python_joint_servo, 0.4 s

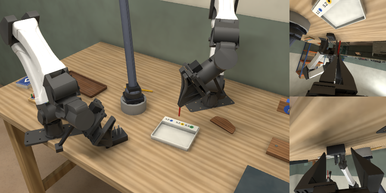R joints 25 -30 154 43 43 -74, 164 -146 24, -18 72 -67, -97 -24 0, 75. L joints 29 -25 128 48 43 -51, 221 94 148, -7 -80 -59, 100 -6 -3, 3. Camera 842 -225 630, -79 25 -55, 30 95 0
right.servo_j([0.438, -0.515, 2.696, 0.750, 0.756, -1.289])
right.gripper.move(0.075)
left.servo_j([0.507, -0.435, 2.227, 0.846, 0.745, -0.889])
left.gripper.move(0.003)

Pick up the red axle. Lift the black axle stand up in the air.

right.servo_j([0.451, -0.499, 2.710, 0.703, 0.761, -1.267])
left.gripper.move(0.000)
